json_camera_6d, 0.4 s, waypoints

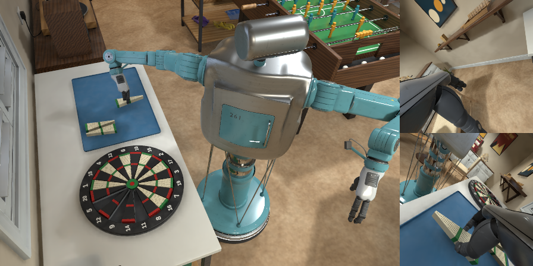R -375 -173 1592, -3 67 74, 39 69 -61, 16, tips 15 24 124, 15 68 125, 7 44 66. L 489 224 996, -3 67 74, 31 -70 64, 96, tips 15 12 123, 21 -106 124, 4 -106 125. Base. Camera 1149, 3 -67 -74
{"right": {"position": [-0.375, -0.173, 1.592], "rotation": [0.922, -0.271, 0.278, 0.387, 0.695, -0.607], "gripper": 0.016, "thumb": [0.015, 0.024, 0.124], "index": [0.015, 0.068, 0.125], "middle": [0.007, 0.044, 0.066]}, "left": {"position": [0.489, 0.224, 0.996], "rotation": [-0.951, -0.246, 0.185, 0.306, -0.703, 0.642], "gripper": 0.096, "thumb": [0.015, 0.012, 0.123], "index": [0.021, -0.106, 0.124], "middle": [0.004, -0.106, 0.125]}, "base": [0.000, 0.000, 0.000]}

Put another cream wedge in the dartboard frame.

{"right": {"position": [-0.353, -0.100, 1.507], "rotation": [0.899, -0.311, 0.309, 0.438, 0.678, -0.590], "gripper": 0.002, "thumb": [0.015, 0.033, 0.122], "index": [0.016, 0.059, 0.123], "middle": [0.007, 0.045, 0.063]}, "left": {"position": [0.489, 0.225, 0.996], "rotation": [-0.951, -0.247, 0.185, 0.307, -0.703, 0.641], "gripper": 0.096, "thumb": [0.015, 0.012, 0.123], "index": [0.021, -0.106, 0.124], "middle": [0.004, -0.106, 0.125]}, "base": [0.000, 0.000, 0.000]}
